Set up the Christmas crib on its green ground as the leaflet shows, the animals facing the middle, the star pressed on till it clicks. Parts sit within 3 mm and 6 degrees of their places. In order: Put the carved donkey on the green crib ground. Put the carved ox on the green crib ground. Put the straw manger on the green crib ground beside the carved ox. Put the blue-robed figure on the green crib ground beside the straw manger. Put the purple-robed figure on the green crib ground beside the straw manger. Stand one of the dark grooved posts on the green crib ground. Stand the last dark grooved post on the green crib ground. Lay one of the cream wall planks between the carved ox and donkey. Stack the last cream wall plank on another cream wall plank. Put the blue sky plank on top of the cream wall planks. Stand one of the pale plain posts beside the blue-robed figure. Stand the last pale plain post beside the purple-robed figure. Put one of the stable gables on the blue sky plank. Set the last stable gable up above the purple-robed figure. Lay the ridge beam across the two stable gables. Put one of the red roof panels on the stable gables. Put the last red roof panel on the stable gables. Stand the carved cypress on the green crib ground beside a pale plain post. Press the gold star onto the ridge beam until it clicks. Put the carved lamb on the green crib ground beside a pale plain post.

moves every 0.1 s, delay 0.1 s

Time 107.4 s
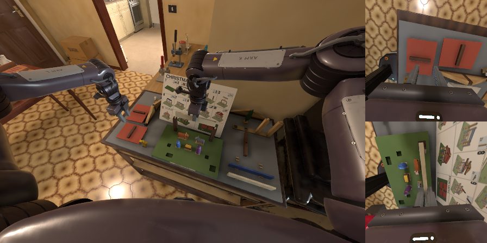C552 R514621346500600500532500595007e569527301 L418635358500600500523500597036e394539292 E504552

R501504499
R501504498
R501504498
R501504499
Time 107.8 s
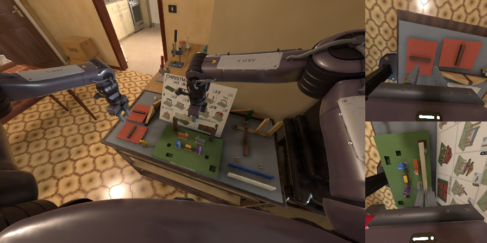C552 R514623346500600500531500595007e569528301 L418635358500600500523500597036e394539292 E504552

R501504499
R501504498
R501505498
R501505499
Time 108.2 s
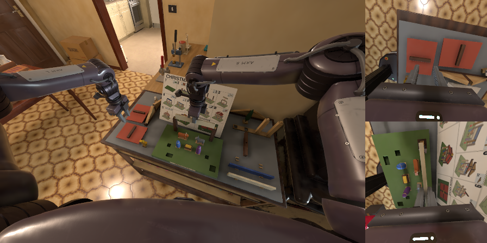C552 R514626346500600500531500595007e569530302 L418635358500600500523500597036e394539292 E504552

R501504499
R501503498
hold
hold
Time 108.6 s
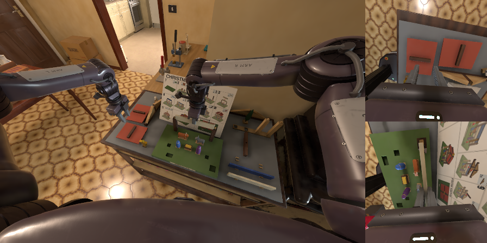C552 R514627346500600500531500595007e569531302 L418635358500600500523500597036e394539292 E504552

hold
R502507499
R502516499
R501521499
R500522499e493512504
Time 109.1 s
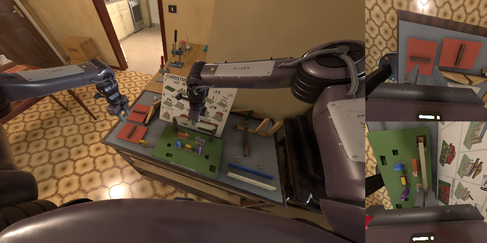C552 R514632346500600500531500595007e568534303 L418635358500600500523500597036e394539292 E504552

R500522498e492513504
R501522498e495513503
R502523498e495514503
R501523499
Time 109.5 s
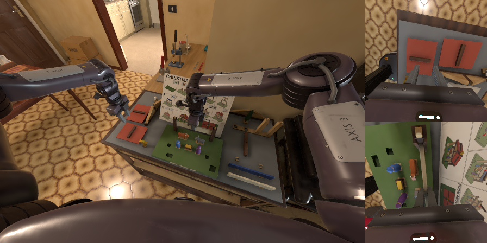C552 R514641346500600500531500595007e567538304 L418635358500600500523500597036e394539292 E504552

R501523499
R501521499
R501516499
R501511498500500500514
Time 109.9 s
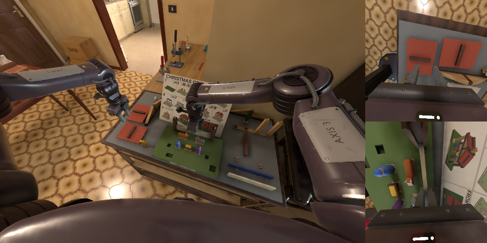C552 R514653346500600500531500595007e565546305 L418635358500600500523500597036e394539292 E504552

R501505498500500500509
hold
hold
hold
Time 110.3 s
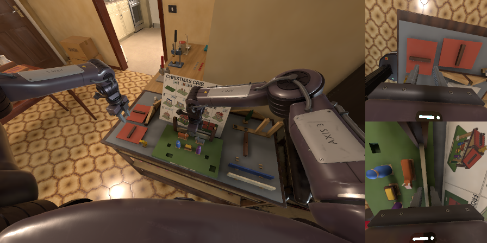C552 R514655346500600500531500595016e564547305 L418635358500600500523500597036e394539292 E504552

R501499499
R501497499
R501490499
R502482498
R505476493
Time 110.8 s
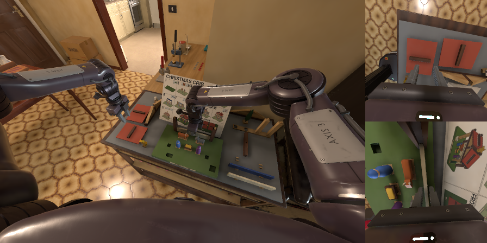C552 R514652346500600500531500595016e565544305 L418635358500600500523500597036e394539292 E504552

R511473487500500500510
R518470479e524477492
R525468472
R528472468
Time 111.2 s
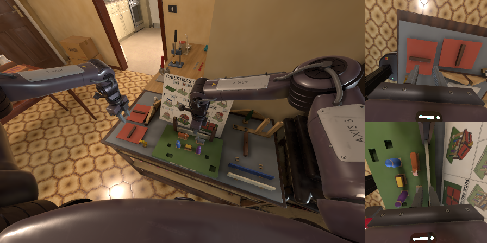C552 R519642341500600500531500595016e573537302 L418635358501600500523500597036e394539292 E504552

R529479467
R532488466499501499500
R535497464499501497500e529495483
R539506461498500495500e527497483
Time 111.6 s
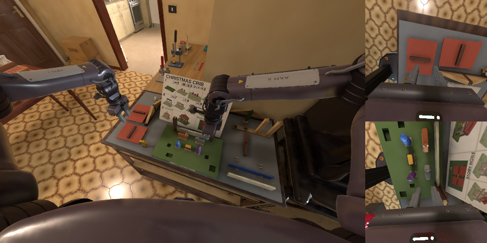C552 R533632325501600500531499595026e593530293 L418635358501600500523500597036e394539292 E504552

R541510459497500494500e524501484
R543512458497500493500e523503484
R544512458497500492500e522503484
R544510457497500492500e520503483
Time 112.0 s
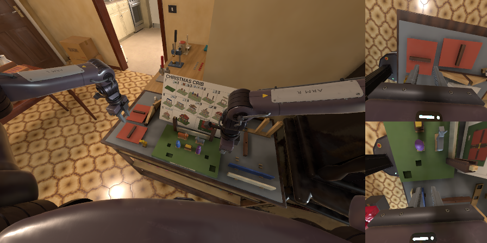C552 R552637308511599497531500595026e605530285 L418635358501600500523500597036e394539292 E504552

R542508459497500492500
R538507463498500493500
R533507467498500495500
R526507473498500496500
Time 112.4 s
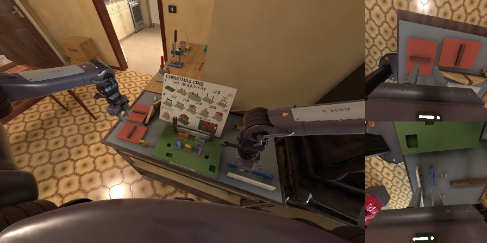C552 R570641291521597493531500595026e614533276 L418635358500600500523500597036e394539292 E504552

R520508480499500497500
R513509489
R506509495
R502505497
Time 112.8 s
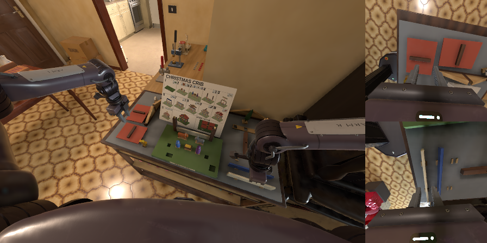C552 R577645284524597492531500595026e618536272 L418635358500600500523500597036e394539293 E504552

R501501499
hold
hold
hold
hold
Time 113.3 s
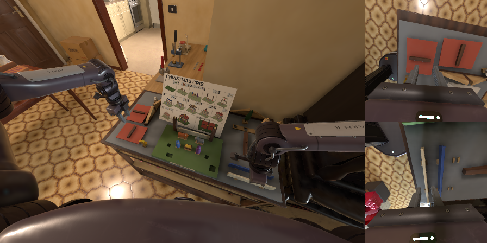C552 R578646284524597492531500595026e618536272 L418635358500600500523500597036e394539292 E504552

hold
R499500500
hold
hold
hold
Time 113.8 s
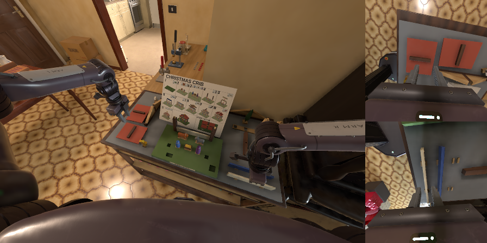C552 R577646284524597492531500595026e617536272 L418635358500600500523500597036e394539292 E504552

R501506498
R503514498e500513503
R506520497e503519500
R507524497500500500500e504524499
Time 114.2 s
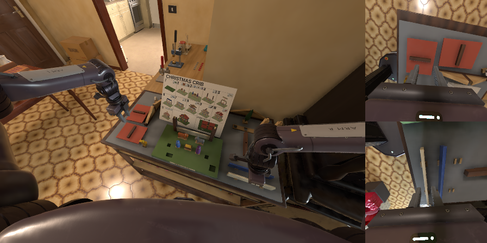C552 R578650284525597492531500595026e618539273 L418635358500600500523500597036e394539292 E504552

R506523497e504525498
R505519497e505522496
R504512497
R503507498
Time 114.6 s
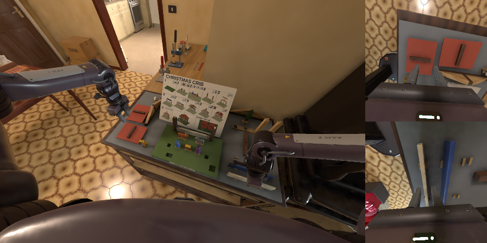C552 R581660283525597492531500595026e620549270 L418635358500600500523500597036e394539292 E504552

R501504499
R500501499
hold
R500499499500500500474
hold
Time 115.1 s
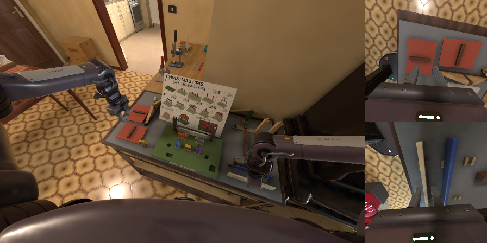C552 R581661283525597492531500595026e620550270 L418635358500600500523500597036e394539292 E504552

hold
hold
hold
hold
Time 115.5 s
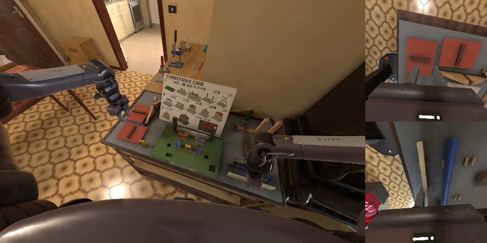C552 R581661283525597492531500595007e620550270 L418635358500600500523500597036e394539292 E504552

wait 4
R500491499
R498482501
R492478507
R484478514
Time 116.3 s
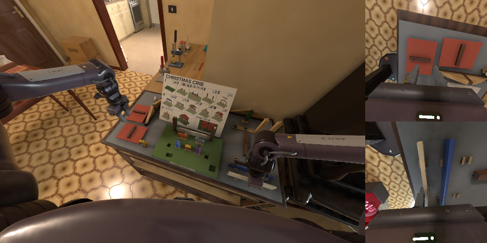C552 R581657283524597492531500595007e621548269 L418635358500600500523500597036e394539292 E504552

R473478525
R465478533e465481541
R461478536e459475541
R460477538e456472535
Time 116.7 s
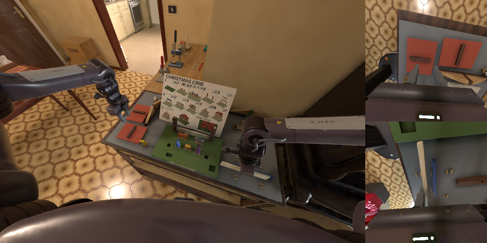C552 R570647294525597492531500595007e611542281 L418635358500600500523500597036e394539293 E504552

R461476537e452468529
R461476536e453473523
R461477536e454482519
R462477537e453482515
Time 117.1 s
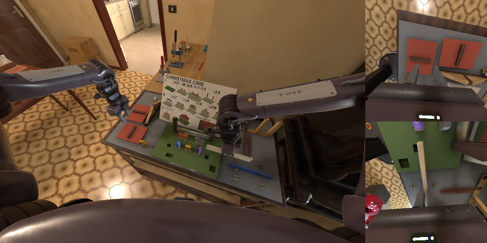C552 R550636312525596491531500595007e587527296 L418635358500600500523500597036e394539292 E504552

R462476538e454485512
R462477537e452488509
R463478536e449489506
R465479534e451495504
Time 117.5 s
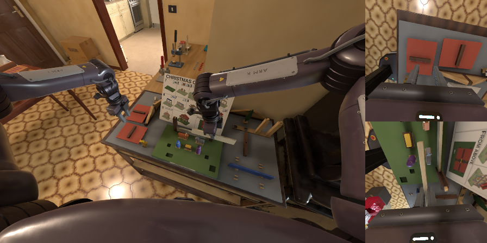C552 R532626329525596491531501595007e565521299 L418635358500600500523500597036e394539292 E504552

R469481529e456501503
R474485525e458501500
R480491520e461501498
R485497515
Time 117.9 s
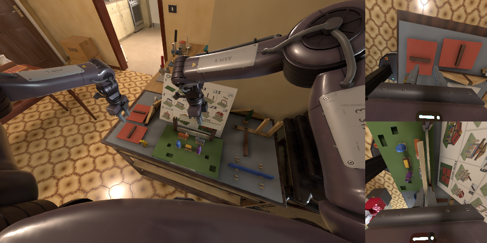C552 R518618342525596491531500595007e548520298 L418635358500600500523500597036e394539292 E504552

R492503508
R498507502
R502505499
R502502498
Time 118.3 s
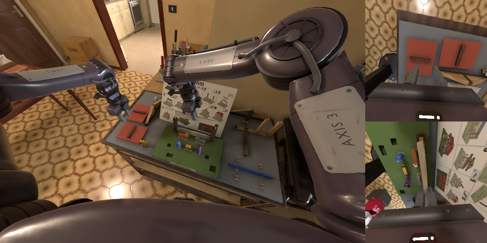C552 R515620346525597492531500595007e544522299 L418635358500600500523500597036e395539292 E504552

hold
hold
hold
hold
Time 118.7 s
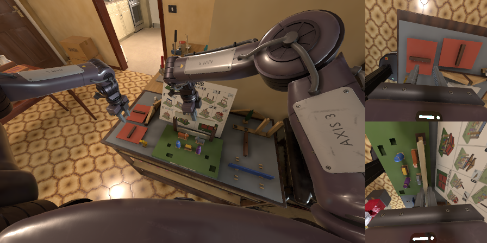C552 R515620346525597492531500595007e544523299 L418635358500600500523500597036e394539292 E504552

R502499498
R503499497
R503499497
hold
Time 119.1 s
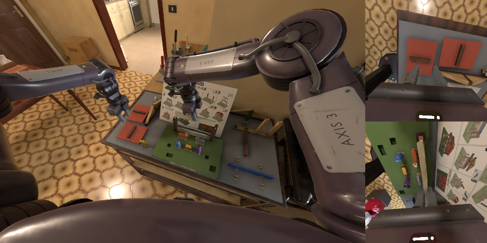C552 R515620346525597492531500595007e545522299 L418635358500600500523500597036e394539292 E504552

hold
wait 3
R502501498
R502502499
R501504499
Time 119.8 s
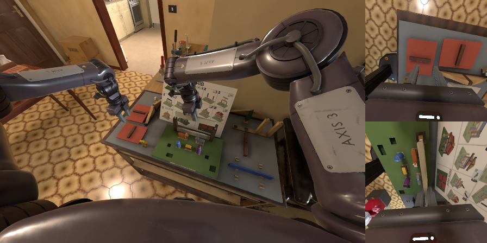C552 R515621346525597492531500595007e545523299 L418635358500600500523500597036e394539292 E504552

R501504499
R501504498
R501504498
R501505498
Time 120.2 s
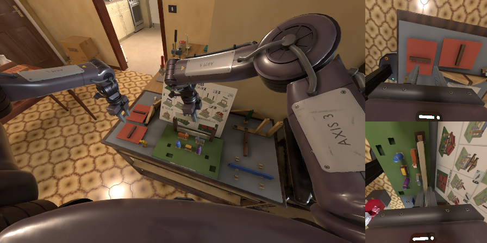C552 R515623346525597492531500595007e545524299 L418635358500600500523500597036e394539292 E504552

R502505498
R502504498
R501504498
R501504498
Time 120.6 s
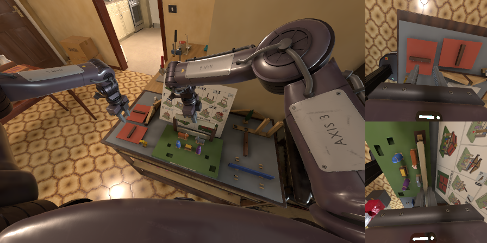C552 R515625346525597492531500595007e544526300 L418635358500600500523500597036e394539292 E504552

R501504498
R501503499
hold
R501500498
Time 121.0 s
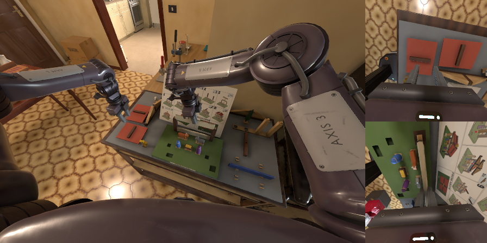C552 R515627346525597492531500595007e544526300 L418635358500600500523500597036e394539292 E504552

hold
hold
R502508498
R502517498
R501521499
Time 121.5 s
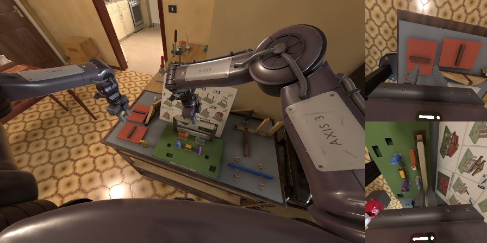C552 R515630346525596492531500595007e544529301 L418635358500600500523500597036e394539292 E504552

R501523499
R501524498e496524505
R501522498
R502517498
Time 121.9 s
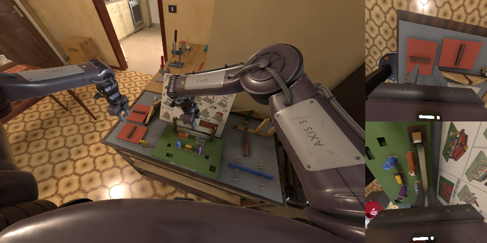C552 R515639346525596492531500595007e543535303 L418635358500600500523500597036e394539292 E504552

R501512498501500500515
R501506498500500500509
hold
hold
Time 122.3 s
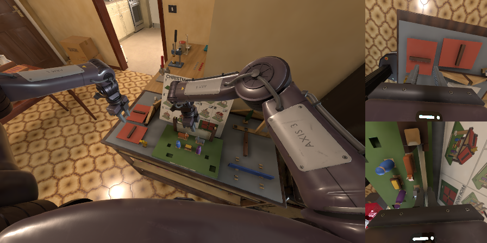C552 R515645346525596492531500595007e543540303 L418635358500600500523500597036e394539292 E504552

hold
hold
R501497498
R499489499
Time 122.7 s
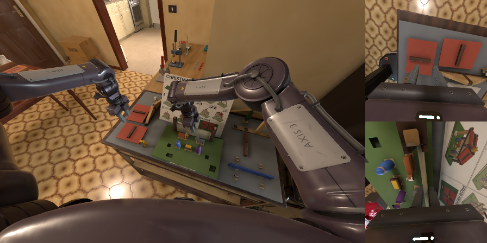C552 R515645346525596491531500595016e543540303 L418635358500600500523500597036e394539292 E504552

R497481500
R495476500
R496475499
R504479492
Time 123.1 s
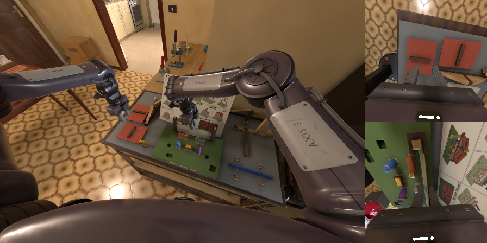C552 R513637347525597492531500595016e542535302 L418635358500600500523500597036e394539292 E504552

R513487483500500500510
R525494472e531484499
R535499463
R541503459500500500500
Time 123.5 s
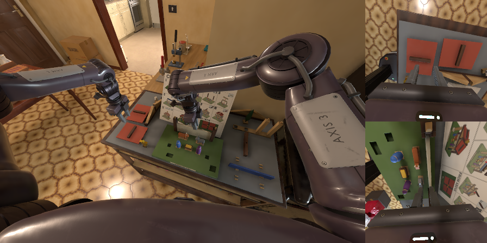C552 R521632338525596492531500595025e558527301 L419635358501600500523500597036e395539292 E504552

R545505459
R547507462e546494490
R549508464e543495487
R550508466e543497484
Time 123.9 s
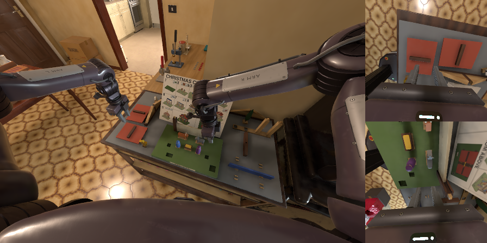C552 R540635321525597492531500595026e579524297 L418635358501600500523500597036e394539292 E504552

R551508466e544500480
R550508467e548509477
R549508467e547513474
R545508471e542511472
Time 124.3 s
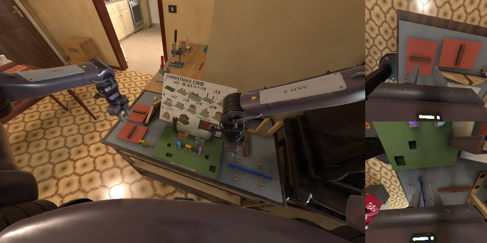C552 R560638309525597492531500595026e595525290 L418635358501600500523500597036e394539292 E504552

R539507475500500500500e537515471
R531508479e530516474
R523509484e522517480
R515509490e514514488
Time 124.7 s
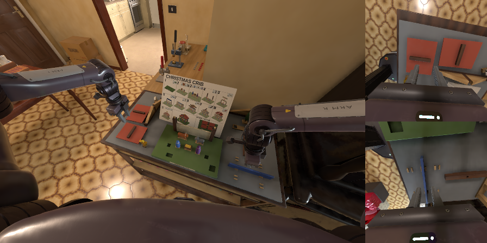C552 R578643297524597492531500595026e615533274 L418635358500600500523500597036e394539292 E504552

R508508495e504511497
R503505499e501506501
hold
hold
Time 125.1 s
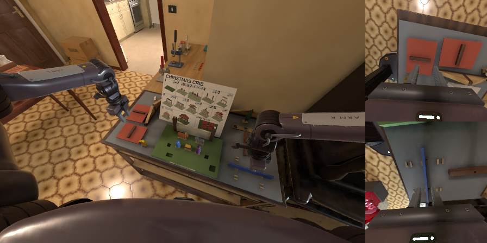C552 R582646296525597492531500595026e617536273 L418635358500600500523500597036e394539292 E504552

hold
hold
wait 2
R499500500
hold
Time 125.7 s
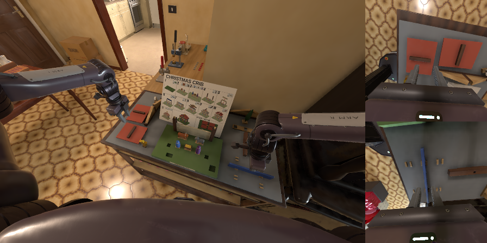C552 R581646296525597492531500595026e617536273 L418635358500600500523500597036e394539292 E504552

R499499499
hold
hold
R502506498
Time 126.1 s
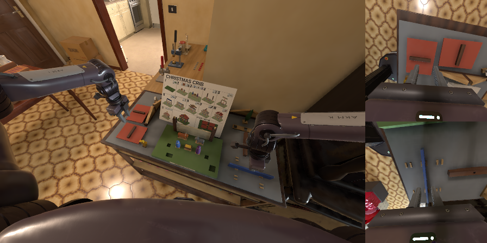C552 R581646296525597492531500595026e617536273 L418635358500600500523500597036e394539292 E504552

R503514497e500512503
R505521496e503519501
R507524496e504522499
R507522497e503521499
